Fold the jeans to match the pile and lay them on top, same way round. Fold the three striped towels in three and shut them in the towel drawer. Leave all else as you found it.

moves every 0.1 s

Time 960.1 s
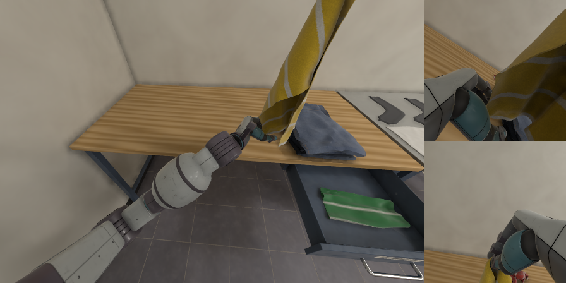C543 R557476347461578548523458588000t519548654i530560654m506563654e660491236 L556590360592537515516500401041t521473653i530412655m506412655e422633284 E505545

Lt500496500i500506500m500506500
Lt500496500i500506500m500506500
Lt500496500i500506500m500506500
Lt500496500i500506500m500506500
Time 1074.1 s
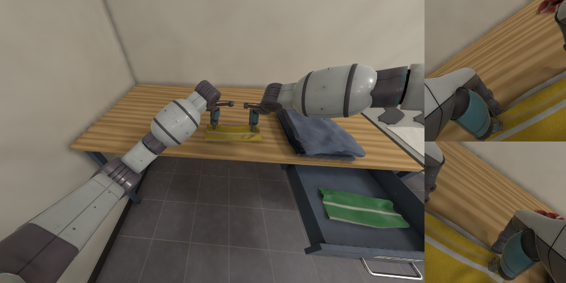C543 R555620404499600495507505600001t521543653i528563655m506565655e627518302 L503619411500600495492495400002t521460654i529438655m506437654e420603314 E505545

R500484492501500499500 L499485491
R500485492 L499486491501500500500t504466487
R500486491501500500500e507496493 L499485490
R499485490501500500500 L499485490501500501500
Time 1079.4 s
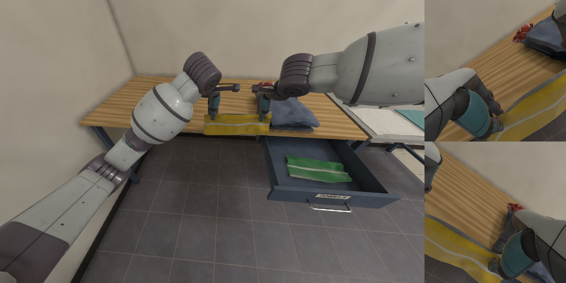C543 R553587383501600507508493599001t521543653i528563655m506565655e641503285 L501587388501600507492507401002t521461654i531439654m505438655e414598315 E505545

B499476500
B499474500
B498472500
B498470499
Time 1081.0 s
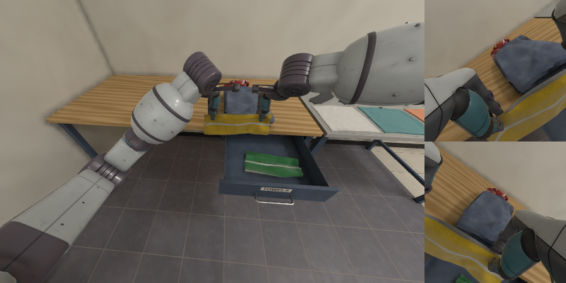C543 R553587382501600507508493599001t521543653i528563655m506565655e640503285 L501587388501600507492507401002t521461654i531439654m505438655e412598315 E505545

B498461500
B499462499
B499462499
B498463500
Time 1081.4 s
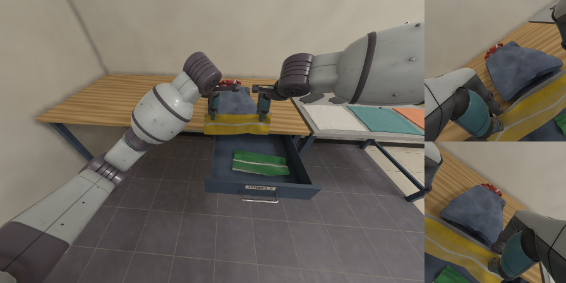C543 R553587382501600507508493599001t521543653i528563655m506565655e640503285 L501587388501600507492507401002t521461654i531439654m505438655e413598315 E505545

B498465500
B499467500
B499468500
B499470500
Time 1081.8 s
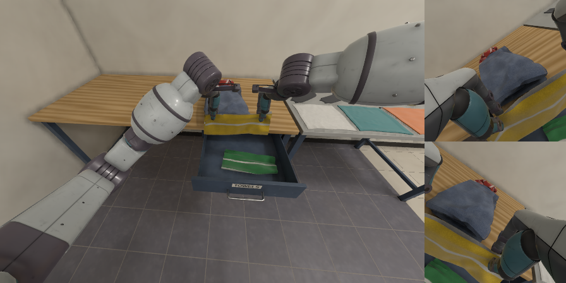C543 R553587382501600507508493599001t521543653i528563655m506565655e640503285 L501587388501600507492507401002t521461654i531439654m505438655e412598315 E505545

B499473500
B499475500
B499477500
B499480500
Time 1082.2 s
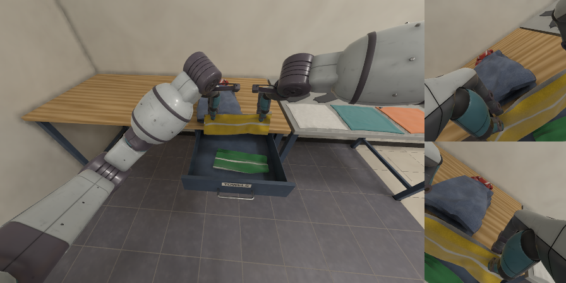C543 R553587382501600507508493599001t521543653i528563655m506565655e641503285 L501587388501600507492507401002t521461654i531439654m505438655e413598315 E505545

B499483500
B499485500
B499488500
B500491500
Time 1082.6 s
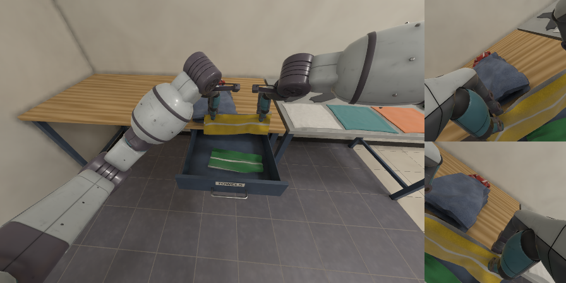C543 R553587382501600507508493599001t521543653i528563655m506565655e640503285 L501587388501600507492507401002t521461654i531439654m505438655e412598315 E505545

B500494500
hold
hold
hold
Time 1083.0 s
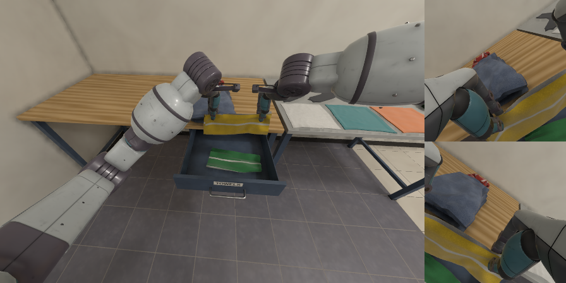C543 R553587382501600507508493599001t521543653i528563655m506565655e640503285 L501587388501600507492507401002t521461654i531439654m505438655e412598315 E505545

R500503497 L500503497
R501508494 L501508494
R501514490499500500500 L501514490
R501517488 L501517488499500500500
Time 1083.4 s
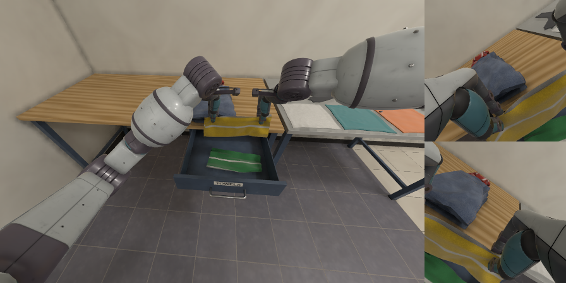C543 R553590380501600506508494599001t521543653i528563655m506565655e640504284 L501590386501600507492507401002t521461654i531439654m505438655e411601313 E505545

R501518487 L500518487
R500518487499500500500 L500518487
R500519487 L500519488499500501500
R501519488499500501500 L500519489
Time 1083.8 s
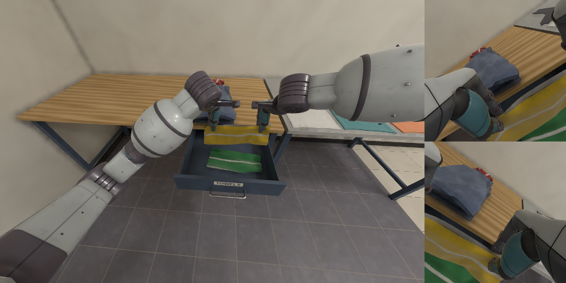C543 R553598374501600505508495600001t521543653i528563655m506565655e642507284 L501598380501600506492506400002t521461654i531439654m505438655e410606309 E505545

R501519488 L501519489499500500500
R501519489499500500500e503512500 L501519489499500500500
R501519489 L500520489
R501520489499500500500 L500520490499500500500
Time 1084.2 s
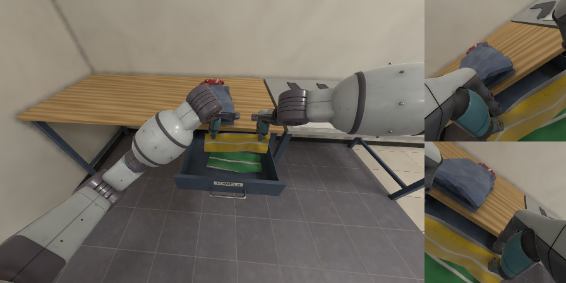C543 R554606370501600504508496600001t521543653i528563655m506565655e644512283 L502606375500600504492504400002t521461654i531439654m505438655e408610304 E505545

R501520489 L501520490e494508491
R501520490499500500500 L501519491499500500500
R501520490 L501520490
R500520489499500500500 L500521490499500500500
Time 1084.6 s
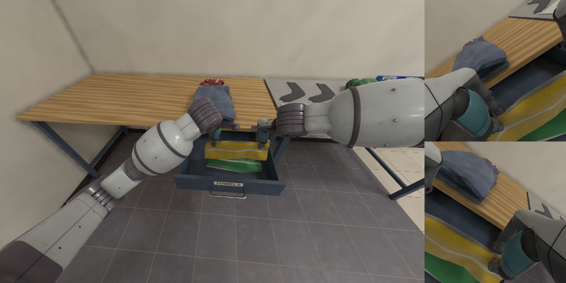C543 R554614365501600503508497600001t521543653i528563655m506565655e645516283 L502614371500600503492503400002t521461654i531439654m505438655e406614300 E505545

R500521488 L500521490499500500500
R501521490499500500500 L500521491499500500500
R501522491 L501521492499500500500
R501521492499500500500 L501521493
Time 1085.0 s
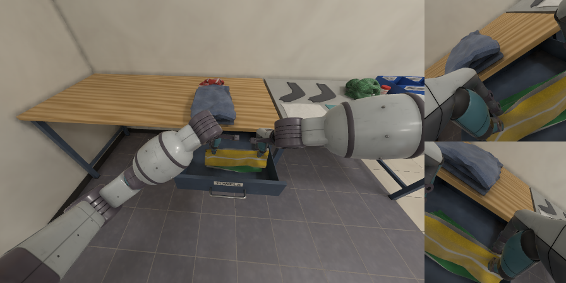C543 R554623360501600502508498600001t521543653i528563655m506565655e645520284 L502623367500600502492502400002t521461654i531439654m505438655e405618295 E505545

R500521493498500501500 L500521494499500500500e495505491
R500521496 L500521496
R500520500498500500500e499512504 L500520500498500500500
R501520504498500500500 L501520504497500500500
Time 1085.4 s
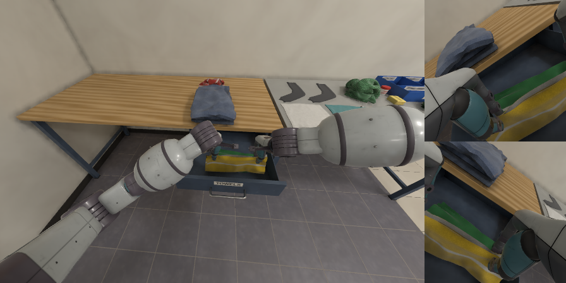C543 R554632359500600499508501600001t521543653i528563655m506565655e644525286 L503632366500600500492500400002t521461654i531439654m505438655e404620292 E505545

R501520509497500500500 L501520509497500501500
R501519512497500500500 L501519512497500501500
R501519514497500500500 L501519514497500500500
R501518515497500501500 L501519515497500500500e503498501
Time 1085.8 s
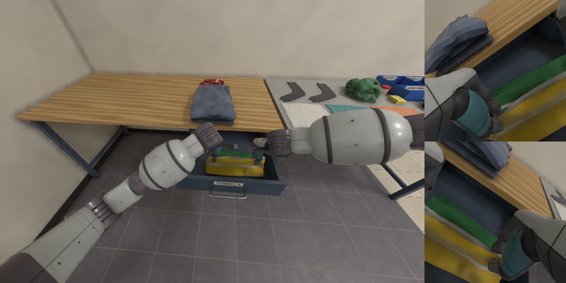C543 R555640363500600495508505600001t521543653i528563655m506565655e641527290 L503640370499600495492495400002t521461654i531439654m505438655e406621292 E505545

R502517515 L501518515
R502517515 L501516515
R501517515 L501517515
R501515516 L501516516
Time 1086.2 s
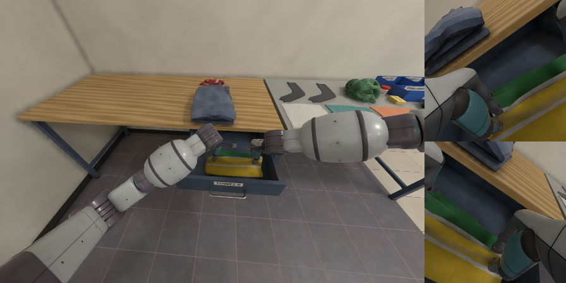C543 R555648369499600493508507599001t521543653i528563655m506565655e637531294 L503648377499600493492493401002t521461654i531440654m505438655e408622293 E505545

R501515516 L501515516
R501514516501500500500 L501514516501500499500
R502512513502500499500 L501511513502500499500
R501508510 L501508509
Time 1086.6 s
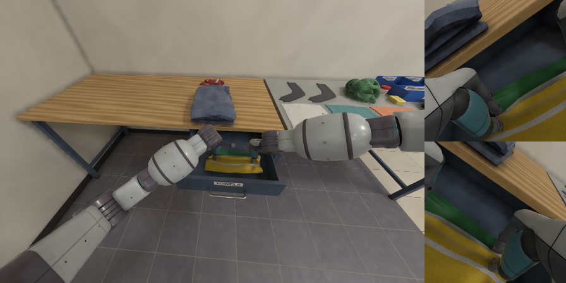C543 R556654376500600494508506599001t521543653i528563655m506565655e634534298 L504654383500600493492493401002t521461654i531439654m505438655e410622293 E505545

L501504504
R501501502 L500502502501500500500
hold
hold
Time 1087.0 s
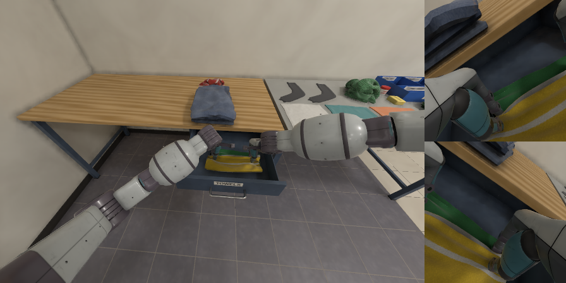C543 R556655377500600494508506600001t521543653i528563655m506565655e633535299 L504655384500600495492495400002t521461654i531439654m505438655e411622293 E505545

hold
hold
R500501502502500500500 L500500502502500500500
R501500504503500500500 L501499503503500500500
R502500505504500500500 L501499504504500500500
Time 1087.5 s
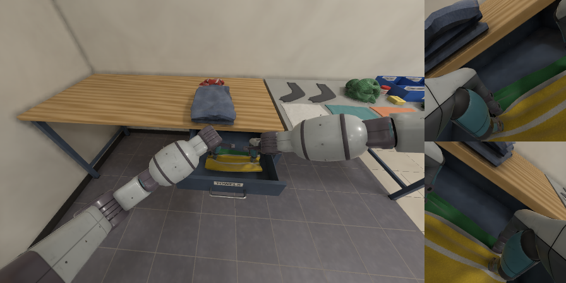C543 R556655378500600497508503600001t521543653i528563655m506565655e633535298 L504655385500600497492497400002t521461654i531439654m505438655e410622293 E505545

R502499505504500500500 L501499504504500499500
R501500503
hold
hold
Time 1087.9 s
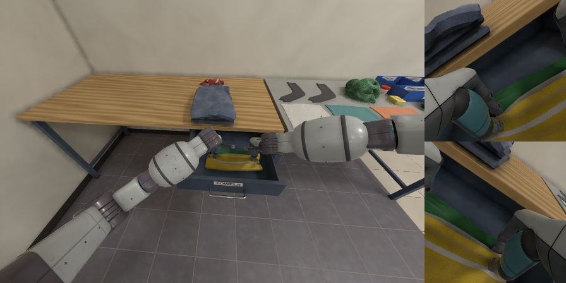C543 R556654380500600500508500600001t521543653i528563655m506565655e634536298 L504654386500600500492500400002t521461654i531439654m505438655e410623292 E505545

hold
R500500501501500500500t504527490i501483493m500492496 L500500501t503468489i497515493m501507496
R500500503t502510496i502500499m500506499 L500500503501500500500t501486495i498498499m500493499
R500500503501500500500t501489499i501520500m500516499 L500500503t501507499i500478501m500481500
R500500503501500500500t500481500i499523500m500520500 L500500503501500500500t501516499i503474500m500473501
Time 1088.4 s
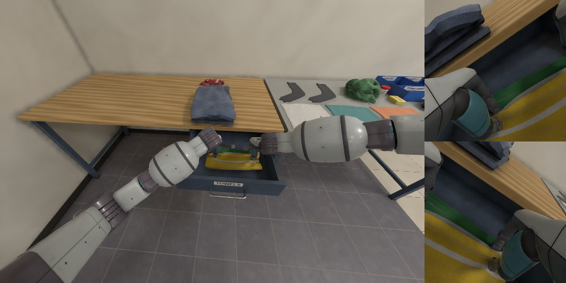C543 R556654381500600501508499600002t522544653i531565655m506569654e634537298 L504654387500600501492501400004t520458653i527434655m505434654e410623293 E505545

R500500503502500500500t500477501i499522500m500516500 L501500503502500500500t501520500i502475499m501479500
R500499503t500488500i500514499m500512500e501504499 L501499503t500512500i501487499m501488499
R500499503501500499500t500497500i500506499e501504499 L500500503t500503501i500496500m500496500
R500499503501500499500e500502500 L500499503501500500500
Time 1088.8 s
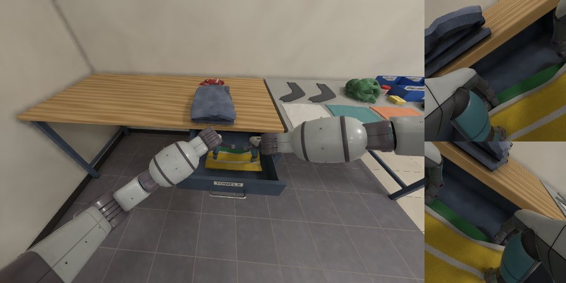C543 R556654382500600503508497600045t522524653i530591654m506590654e634538297 L504654388500600503492503400046t522476653i530409654m506409654e410622293 E505545

R500500503501500500500 L501500503502500500500t500499500
R501500503501500500500 L501500503
R501500503502500500500 L500500503501500500500
R500500503 L500499503
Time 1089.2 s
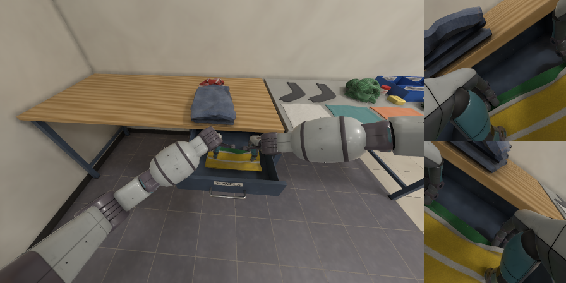C543 R557654383500600505508495600046t522525653i530591654m506591654e634538297 L505654390500600504492504400045t522475653i530409655m506409655e411622293 E505545

R500500502501500500500 L500500502501500500500
R500499503 L500499503502500500500
R500500503501500500500 L500500503
R500500503 L500499503
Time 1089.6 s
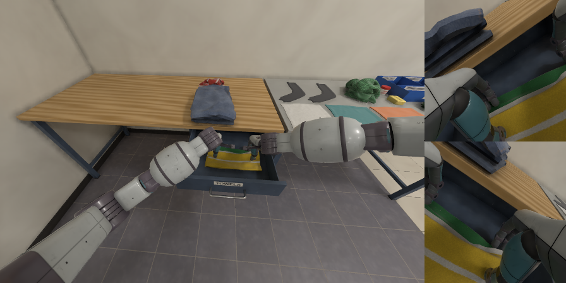C543 R557654385500600506508494599046t522525653i530591654m506591654e634539298 L505654391500600506492506401045t522475653i530409655m506409655e411622293 E505545

R500500502501500500500 L501500502501501500500e498497502
hold
L499500500500500500500
hold
